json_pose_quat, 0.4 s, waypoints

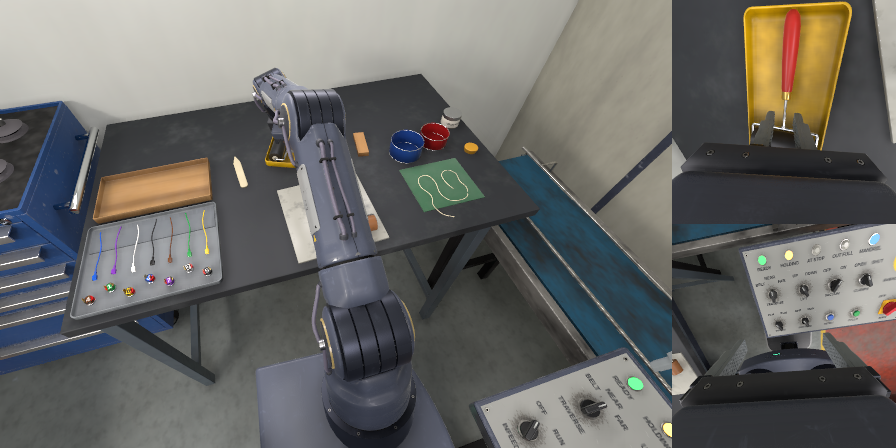R 377 13 286, 0 0 -100, 0 -100 0, 110. L 29 848 46, 16 21 -96, -32 -91 -26, 26. Camera -13 75 671, 13 58 -81, 98 -22 0
{"right": {"position": [0.377, 0.013, 0.286], "rotation": [0.001, 1.000, 0.000, 0.000], "gripper": 0.110}, "left": {"position": [0.029, 0.848, 0.046], "rotation": [0.120, -0.975, 0.174, -0.062], "gripper": 0.026}}

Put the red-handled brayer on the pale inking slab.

{"right": {"position": [0.377, 0.012, 0.286], "rotation": [0.000, 1.000, 0.000, 0.000]}, "left": {"position": [0.031, 0.852, 0.027], "rotation": [0.121, -0.975, 0.173, -0.061]}}
